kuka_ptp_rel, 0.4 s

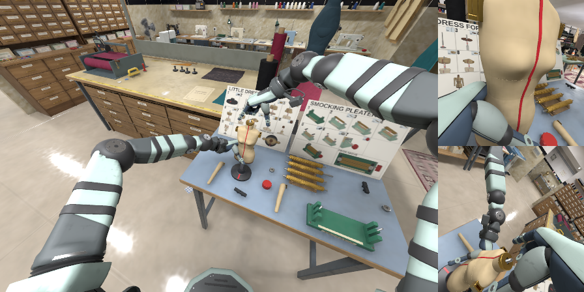R joints 140 17 35 70 2 -61 -63, 568 -79 326, 0 1 -100, 27 96 1, 61, tips 13 -11 103, 13 89 104, 5 37 62, -8 34 55. L joints 99 20 57 76 -6 -21 -13, 572 -83 141, -37 -76 -53, -90 44 0, 81, tips 13 8 104, 18 -91 104, 3 -87 105, -11 -87 102. Torso joints 732. Base. Head 5 44. Camera 138 7 619, 71 6 -70, 8 -100 0

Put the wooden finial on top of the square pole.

R: PTP_REL {A1 0.36, A2 -0.32, A3 0.28, A4 -1.10, A5 0.13, A6 -1.21, A7 0.46}
R: GRIP(58.8)
R: SET_thumb({thumb_x 0.0, thumb_y 1.3, thumb_z 0.6})
R: SET_index({index_x 0.1, index_y -2.0, index_z 0.9})
L: PTP_REL {A1 0.52, A2 0.93, A3 -0.16, A4 -0.32, A5 -0.05, A6 -1.36, A7 0.06}
L: SET_index({index_x -0.1, index_y 1.3, index_z -0.3})
